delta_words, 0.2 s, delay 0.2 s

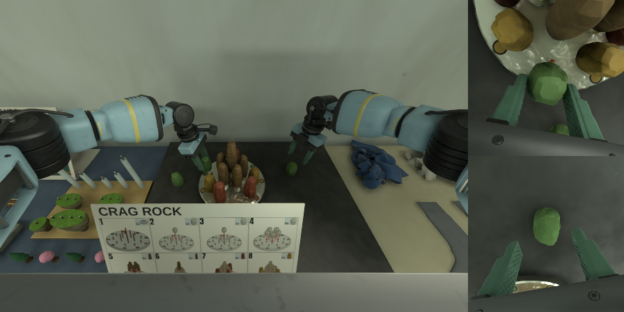R 253 477 460, -12 99 -7, 58 1 -81, 58. L -116 476 426, 24 97 -7, -25 -1 -97, 42. Base. Head 0 46. Camera 566, 0 72 70, 100 0 0

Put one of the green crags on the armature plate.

R up 1 tipaway 0 L right 11 down 5 near 7 cw 4 close 10 B500500500
